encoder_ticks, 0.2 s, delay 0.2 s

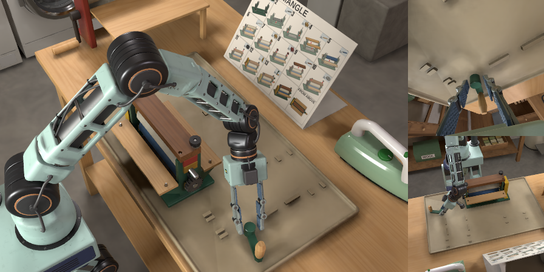R joints 18 39 9 105 -46 54 -47, 455 -221 41, -19 -47 -86, 94 -35 -1, 42. Torso joints 368. Base. Camera -9 -695 1112, 37 55 -75, 83 -56 0
2253,2487,2153,3245,1527,2657,1518,42,368,0,0,2048

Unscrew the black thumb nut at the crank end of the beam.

2263,2431,2149,3245,1589,2672,1582,45,368,0,0,2048
